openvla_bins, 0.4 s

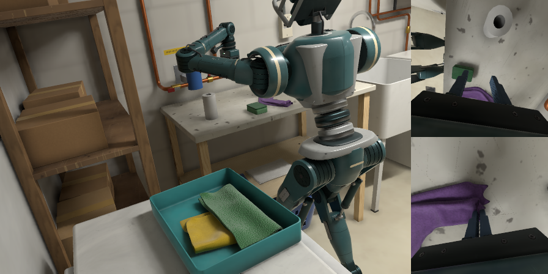R 370 -252 1784, 15 88 46, 16 -48 86, 4. L 124 -295 1517, 14 91 38, -38 -31 87, 49. Base. Camera 1390, -14 -92 -38

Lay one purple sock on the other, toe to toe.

125 110 120 121 129 130 13 128 128 128 128 128 128 114 128 128 128
